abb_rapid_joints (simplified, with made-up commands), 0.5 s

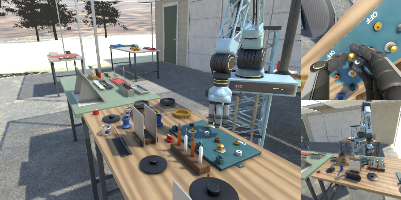R joints 16 22 -4 135 9 20 -32, 499 -147 935, 6 0 -100, 100 7 6, 20, tips 0 -20 175, 30 5 177, 0 24 179, -30 5 176. Torso joints 533. Base. Camera 1430 -121 1362, -88 -34 -33, -36 93 -3
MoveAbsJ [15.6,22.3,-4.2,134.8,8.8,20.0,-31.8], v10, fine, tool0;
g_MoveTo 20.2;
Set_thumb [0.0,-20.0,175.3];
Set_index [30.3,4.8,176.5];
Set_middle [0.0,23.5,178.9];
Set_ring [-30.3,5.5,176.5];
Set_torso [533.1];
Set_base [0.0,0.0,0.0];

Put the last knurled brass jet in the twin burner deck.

MoveAbsJ [33.1,24.7,10.0,130.4,-1.2,24.4,-76.5], v150, fine, tool0;
g_MoveTo 5.5;
Set_thumb [0.0,-15.4,173.7];
Set_index [30.3,5.5,176.6];
Set_middle [0.0,14.9,176.6];
Set_ring [-30.3,6.2,176.6];
Set_base [-0.1,0.0,0.0];
